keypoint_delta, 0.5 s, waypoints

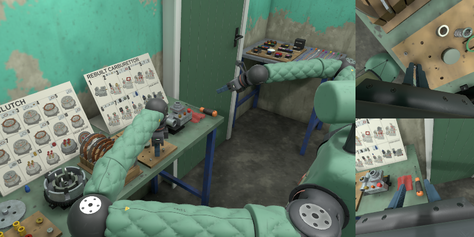R 233 616 1309, -64 59 50, 62 0 78, 48. L -71 754 970, 0 100 0, -12 0 99, 8. Base. Camera 1626, 1 52 86, 100 -2 0

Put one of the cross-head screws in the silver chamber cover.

R506625496470412526470412526 L509454544500501492498501507 B500500500
